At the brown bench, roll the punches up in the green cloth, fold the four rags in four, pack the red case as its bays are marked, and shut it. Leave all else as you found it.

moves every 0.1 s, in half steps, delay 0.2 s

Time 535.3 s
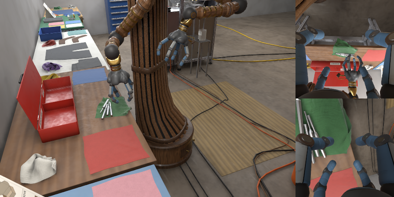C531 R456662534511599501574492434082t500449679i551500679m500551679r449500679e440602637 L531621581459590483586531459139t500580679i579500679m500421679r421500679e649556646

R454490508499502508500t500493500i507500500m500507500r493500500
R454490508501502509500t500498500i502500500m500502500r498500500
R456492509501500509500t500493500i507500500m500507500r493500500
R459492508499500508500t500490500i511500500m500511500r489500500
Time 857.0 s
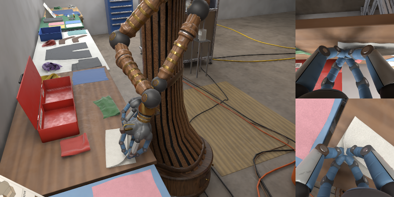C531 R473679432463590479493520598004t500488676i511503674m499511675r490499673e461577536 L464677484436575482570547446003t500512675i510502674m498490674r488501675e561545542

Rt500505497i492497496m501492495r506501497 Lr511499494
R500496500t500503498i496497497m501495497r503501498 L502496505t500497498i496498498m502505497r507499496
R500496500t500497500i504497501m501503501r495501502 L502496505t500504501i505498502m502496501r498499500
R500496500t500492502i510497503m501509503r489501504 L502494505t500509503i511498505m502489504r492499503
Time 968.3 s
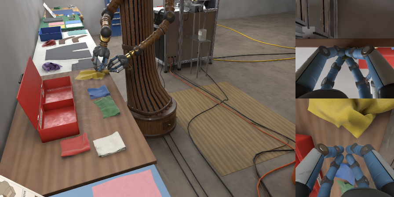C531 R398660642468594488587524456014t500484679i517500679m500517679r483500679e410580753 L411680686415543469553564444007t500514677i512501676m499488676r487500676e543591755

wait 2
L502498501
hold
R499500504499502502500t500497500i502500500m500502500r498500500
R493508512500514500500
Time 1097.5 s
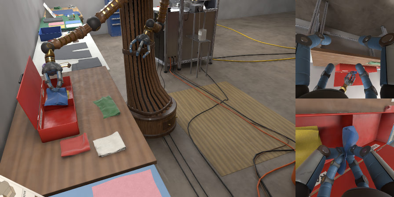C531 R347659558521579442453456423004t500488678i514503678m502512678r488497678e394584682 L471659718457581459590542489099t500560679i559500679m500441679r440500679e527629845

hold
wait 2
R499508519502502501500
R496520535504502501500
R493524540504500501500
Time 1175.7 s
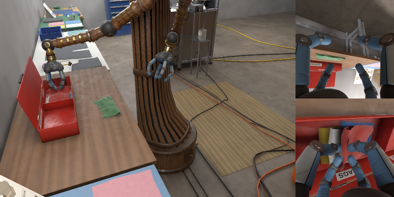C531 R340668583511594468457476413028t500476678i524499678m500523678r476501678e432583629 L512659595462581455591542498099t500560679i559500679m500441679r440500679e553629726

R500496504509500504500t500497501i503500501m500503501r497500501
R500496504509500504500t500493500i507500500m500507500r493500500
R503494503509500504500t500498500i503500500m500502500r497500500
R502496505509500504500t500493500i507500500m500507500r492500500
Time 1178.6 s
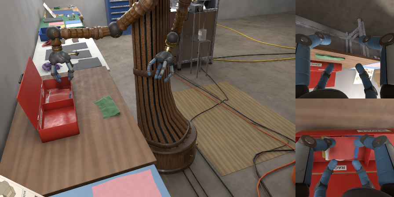C531 R358646576501600497458498409069t500456679i545500679m500545679r455500679e440588640 L512659595462581455591542498099t500560679i559500679m500441679r440500679e553629726

R560500476499466502500t500497500i503500500m500503500r497500500
R560502477502466501500
R558504475502466501500t500497500i503500500m500503500r497500500
R556502476500466500500r498500500
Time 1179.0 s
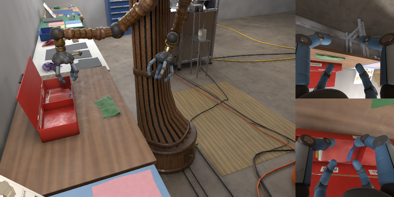C531 R366646572501600497474498403073t500453679i547500679m500547679r453500679e443590642 L512659595462581455591542498099t500560679i559500679m500441679r440500679e553629726

R558502477501466498500t500497500i503500500m500504500r497500500
R558502477501466498500m500502500e511510504
R558500477500466500500t500497500i503500500m500503500r497500500
R558500477502466501500
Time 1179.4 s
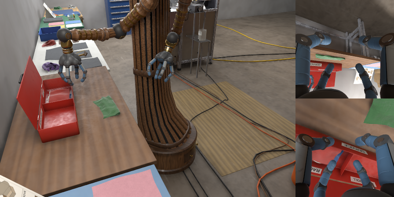C531 R378648567501600499500499400080t500450679i550500679m500550679r450500679e446591645 L512659595462581455591542498099t500560679i559500679m500441679r440500679e553629726

R558502477502466501500t500497500i504500500m500504500r496500500
R558504477500466500500i502500500m500502500r498500500
R560510477500466500500t500497500i503500500m500503500r497500500
R558516481500468500500
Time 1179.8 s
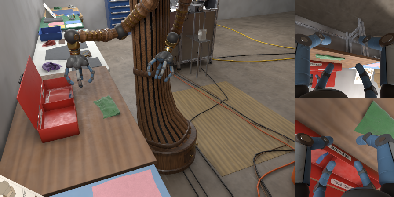C531 R390648561500600500526500403086t500447679i553500679m500553679r447500679e449593646 L512659595462581455591542498099t500560679i559500679m500441679r440500679e553629726

R536512490501480498500i502500500r498500500e499494508
R513502499e485478511
R502498501e480468514
R502498501498500499500e480466514
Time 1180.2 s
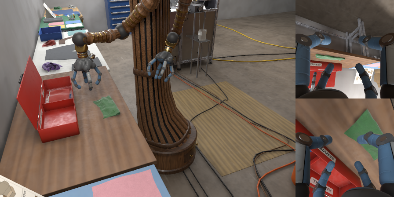C531 R401651557500600500546500411092t500444679i556500679m500556679r444500679e450593648 L512659595462581455591542498099t500560679i559500679m500441679r440500679e553629726

R511502498498494499500t500498500i502500500m500502500r498500500e477462515
R536510490500482500500e474456518
R556518482500470500500t500497500i503500500m500503500r497500500e481468510
R563522481500466500500e494490504
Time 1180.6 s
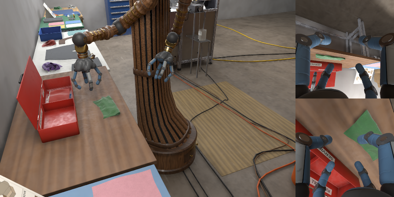C531 R401652557500600500547500412092t500444679i556500679m500556679r444500679e445585651 L512659595462581455591542498099t500560679i559500679m500441679r440500679e553629726

R563524481498466499500t500497500i503500500m500503500r497500500
R563522481498466499500
R563522481500466500500t500497500i503500500m500503500r497500500e511518493
R563522481500466500500e521536489
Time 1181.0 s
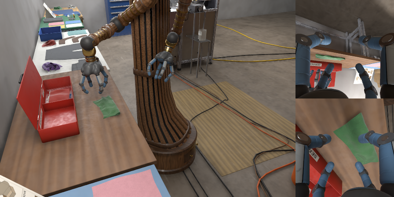C531 R412656554500600500565501424098t500441679i559500679m500559679r441500679e443582653 L512659595462581455591542498099t500560679i559500679m500441679r440500679e553630726

R563524481500466500500t500497500i503500500m500503500r497500500e518530487
R563522481500466500500e515526489
R553518484500472500500e511520489
R529510492500486500500e505510493
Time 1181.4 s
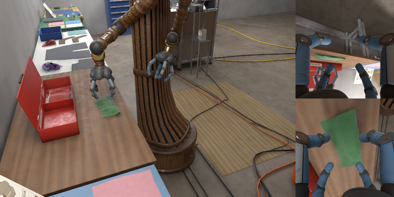C531 R427662549500600500584500446104t500438679i562500679m500562679r438500679e446587651 L512659595462581455591542498099t500560679i559500679m500441679r440500679e553629726

R509502499e501502498
hold
hold
R500512500500498500500t500497500i504500500m500504500r496500500
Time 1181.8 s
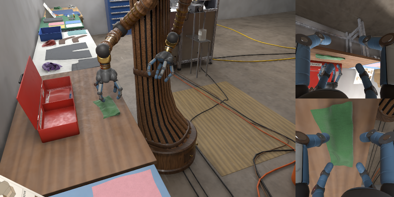C531 R434665546500600500591500458107t500436679i563500679m500563679r437500679e448589649 L512659595462581455591542498099t500560679i559500679m500441679r440500679e553629726

R500526500500494500500t500498500i503500500m500503500r498500500
R500532500500494500500t500494500i507500500m500507500r494500500e515520495
R498532499500494500500t500498500i502500500m500502500r498500500e519524494
R500534500500494500500t500493500i506500500m500507500r493500500
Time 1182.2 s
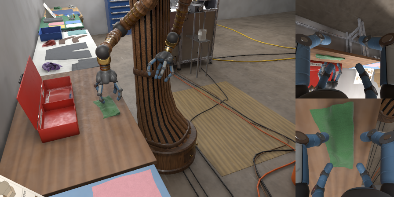C531 R434668546500600500592500460111t500434679i565500679m500565679r435500679e448590649 L512659595462581455591542498099t500560679i559500679m500441679r440500679e553629726

R500532500500494500500t500498500i502500500m500503500r497500500
R500524500t500496500i504500500m500504500r495500500
R502516501r498500500
R502512501
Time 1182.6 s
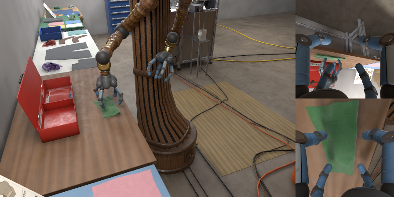C531 R433676546501600501593500464123t500429679i571500679m500571679r429500679e450593648 L512659595462581455591542498099t500560679i559500679m500441679r440500679e553629726

R502512501
hold
hold
R504498501
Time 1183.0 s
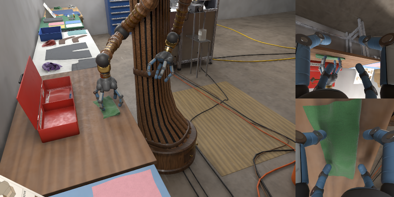C531 R433679546501600500593500464126t500427679i572500679m500572679r428500679e450594647 L512659595462581455591542498099t500560679i559500679m500441679r440500679e553629726

Rt500501500i498500500m500498500r502500500
Rt500506499i491500499m500491499r509500499
Rt500502500i498500500m500498500r502500500
Rt500507499i490500499m500490499r510500499
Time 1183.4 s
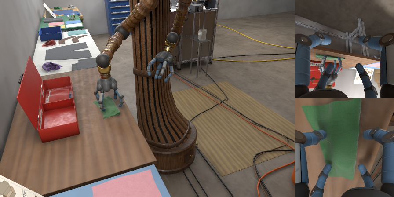C531 R433679546500600500593500464126t500427679i572500679m500572679r428500679e451594647 L512659595462581455591542498099t500560679i559500679m500441679r440500679e553629726

R502500501t500501500i501500500m500501500r499500500
Rt500501500
Rt500501500i499500500m500499500r501500500
Rt500502500i499500500m500499500r501500500
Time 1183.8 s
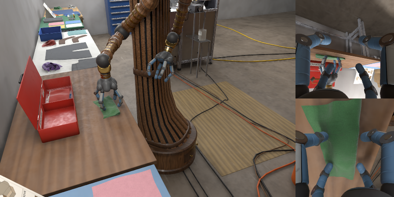C531 R433679546500600500593500464112t500433678i564500678m500564678r436500678e451594647 L512659595462581455591542498099t500560679i559500679m500441679r440500679e553629726

Rt500501500i500500501m500499500r500500501
R502500501t500505500i493500500m500493500r507500500
Rt500502500i498500500m500498500r502500500
Rt500504499i494500499m500494499r506500499
Rt500508499i489500498m500489498r511500498
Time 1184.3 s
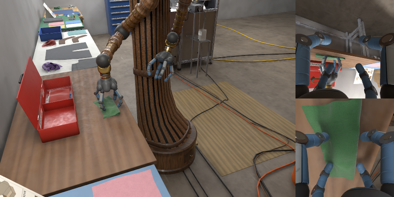C531 R433680546500600500593500464110t500435679i565500679m500564679r435500679e451594647 L512659595462581455591542498099t500560679i559500679m500441679r440500679e553629726

Rt500513498i483500497m500483497r517500497
Rt500515498i481500496m500481496r520500496
R502500501i487500498m500487498r513500498
R502502501i494500499m500493499r506500499
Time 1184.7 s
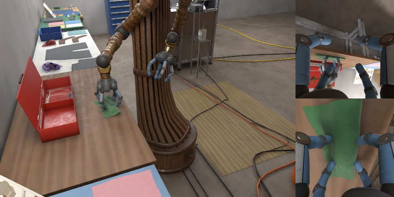C531 R433680546500600500593500464083t500447677i550500676m500550676r450500676e451594647 L512659595462581455591542498099t500560679i559500679m500441679r440500679e553629726

Rt500499501i501500501m500500501r498500501
R502504501t500495502i506500502m499506502r493501502
R502506501t500492502i511500503m499511503r488501503
Rt500493502i510500503m499510503r489500503
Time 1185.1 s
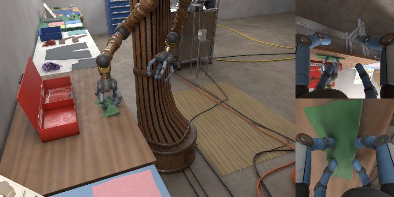C531 R433680546501600500593499464071t500453677i544500676m501544676r457500676e451594647 L512659595462581455591542498099t500560679i559500679m500441679r440500679e553629726

Rt500495501m500509502
Rm500504501r498500501
Rt500499500m500501500
R502498501t500501500m500499500
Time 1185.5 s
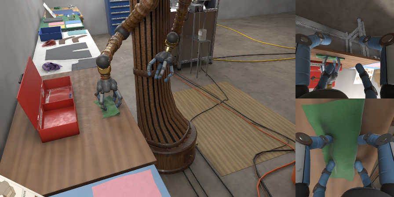C531 R433681546501600500593500464089t500445679i554500679m500554679r446500679e451594647 L512659595462581455591542498099t500560679i559500679m500441679r440500679e553629726

Rt500502500i498500500m500498500r502500500
Rt500504499i494500498m500494498r506500498
R502500501t500508498i488500497m500488497r512500497
Rt500508498i487500497m500488497r513500497
Rt500505499i493500499m500493499r507500499
Rt500503500m499496500r504501500
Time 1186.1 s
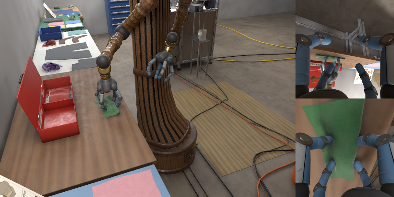C531 R433681546500600500593500464082t500449678i549500678m500550678r451500678e451594647 L512659595462581455591542498099t500560679i559500679m500441679r440500679e553629726

Rt500502500i498499500m499498500r502501500
Rt500501500m499498500
Rt500501500i499499500m499499500r501501500
Rt500504499i494499499m499494499r505501499
Rt500506499i491498498m499491498r508501498
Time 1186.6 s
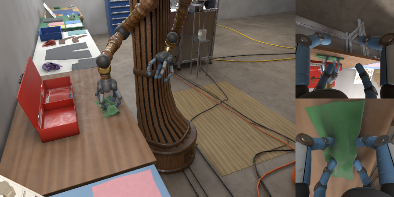C531 R433680546500600500593500464077t500451678i547501677m501548678r454499678e451594647 L512659595462581455591542498099t500560679i559500679m500441679r440500679e553629726

Rt500511498i485498496m499485496r514501496
Rt500513496i482498494m498482494r518501494
R504504501t500510497i484498495m498485495r515502495
Rt500508498i484497496m498486496r514503496
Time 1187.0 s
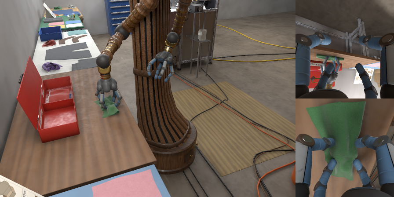C531 R433680546500600500593500464070t500455678i545503677m502545678r457497677e451594647 L512659595462581455591542498099t500560679i559500679m500441679r440500679e553629726

Rt500507498i483497495m497486496r514504496
Rt500508498i482497494m497485495r516504495
Rt500510497i480497493m497483494r517504494
Rt500510497i479496493m497482494r518505494
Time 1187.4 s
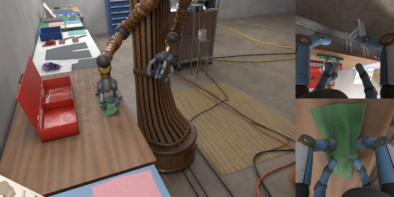C531 R433680546500600500593500464064t500458676i544503678m503542677r459496677e451594647 L512659595462581455591542498099t500560679i559500679m500441679r440500679e553629726

R502508501t500511497i477496492m497481493r519505493
Rt500511496i477496491m496480492r520505492
Rt500511496i476496491
Rt500511496
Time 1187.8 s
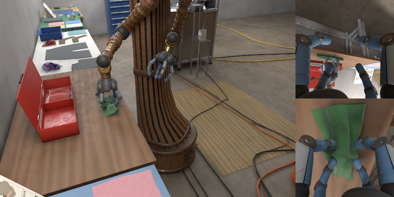C531 R433680546500600500593500464061t500460676i543505678m504541677r460495677e451594647 L512659595462581455591542498099t500560679i559500679m500441679r440500679e553629726

R502508501500500500500
Rm496480493r520505493
Ri477494491r520505493
Rt500511496
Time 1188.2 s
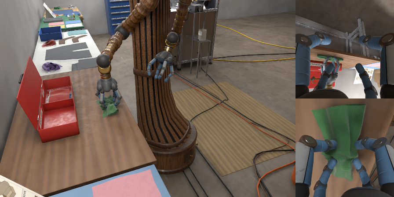C531 R433680546500600500593500464059t500461676i542506678m504540677r461495676e451594647 L512659595462581455591542498099t500560679i559500679m500441679r440500679e553629726

Ri477494491
hold
hold
hold
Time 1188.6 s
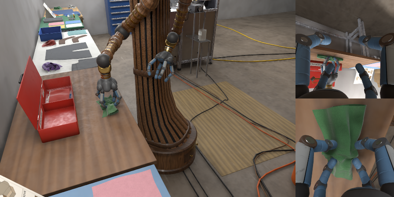C531 R433680546500600500593500464059t500461676i542506678m504539677r461494677e451594647 L512659595462581455591542498099t500560679i559500679m500441679r440500679e553629726

Rt500513495i474494489m496478491r522506491
Rt500514495r522506491
hold
R503508503i474493489m495478491r522507491
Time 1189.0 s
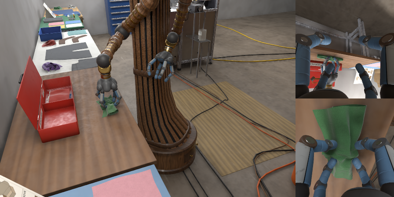C531 R433680546500600499593500464058t500461676i541507678m505539677r462493676e451594647 L512659595462581455591542498099t500560679i559500679m500441679r440500679e553629726

R503508503
Ri474492489m495478491r522508491
R502506501t500511496
hold
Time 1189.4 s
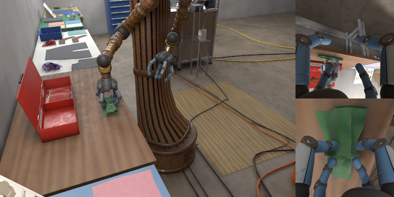C531 R433679546499600500593501464054t500464676i541508678m505538677r463492676e451594647 L512659595462581455591542498099t500560679i559500679m500441679r440500679e553629726

R502506501t500511496i473492489m495477490r522508491
hold
R502504501r522508491
Rr523508491
R501504503t500511496i473492488
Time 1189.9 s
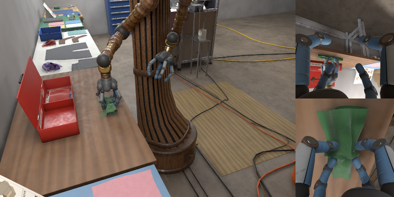C531 R433679546499600500593501464052t500466676i541508678m505538677r464492676e451594647 L512659595462581455591542498099t500560679i559500679m500441679r440500679e553629726

R501504503t500506498i477494490m495479491r522508491
R501502503t500504500i490498497r519508492
R501500503t500503500m492483494r519508492
Rt500503499i497500500m492483493r519508492
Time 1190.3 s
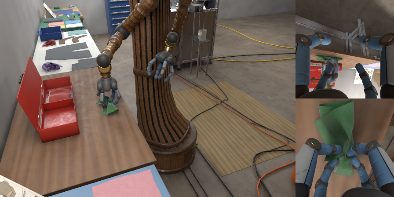C531 R433679546500600500593500465031t500477672i515500668m508528674r471492674e451594647 L512659595462581455591542498099t500560679i559500679m500441679r440500679e553629726

R502500505t500504499i496500499m491482492r520508491
R500498504t500504499i496500499m491482492r521508491
R501498503t500503500i496500499m491482492
Rt500503500i497500499m491482492r520509491
